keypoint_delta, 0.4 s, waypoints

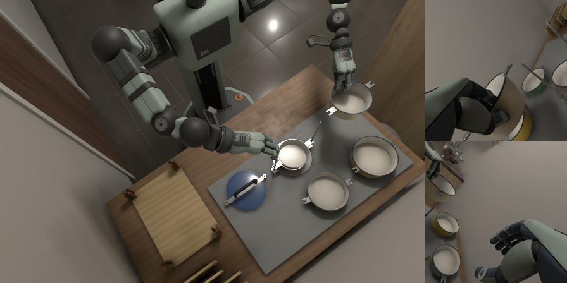R 38 686 268, 40 91 -4, 91 -41 -10, 40, tips 13 13 104, 17 66 105, 3 66 105, -10 66 103. L 302 803 523, 5 92 -40, -9 40 91, 2, tips 15 -34 104, 19 -44 106, -1 -52 107, -11 -41 103. Base. Camera 1031, -13 91 40, 99 14 0

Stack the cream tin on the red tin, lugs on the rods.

R500500500495501501503498500t500501500i500500500m500500500r500500500 L446445467502497492501500500t499475487i498518491m500500500r501505497 B500500500
